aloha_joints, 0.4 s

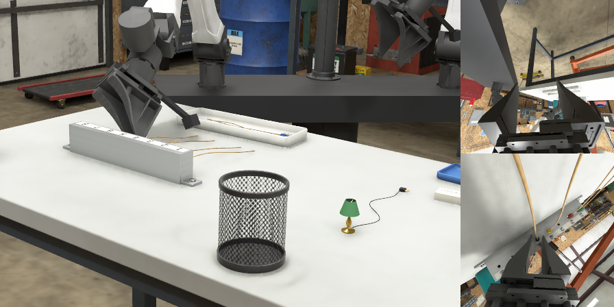R joints -22 38 98 -19 87 45, 628 -483 30, 84 -28 -46, 54 55 64, 20. L joints 37 -8 118 43 61 -32, 270 68 109, 4 -62 -78, 97 21 -13, 75. Camera 1857 -494 389, -95 13 -30, 13 99 3
[0.638, -0.143, 2.058, 0.753, 1.071, -0.550, 1.00, -0.378, 0.668, 1.715, -0.329, 1.522, 0.780, 0.26]

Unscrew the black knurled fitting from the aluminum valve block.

[0.638, -0.143, 2.058, 0.753, 1.071, -0.550, 1.00, -0.255, 0.729, 1.418, 0.098, 1.880, 0.459, 0.04]
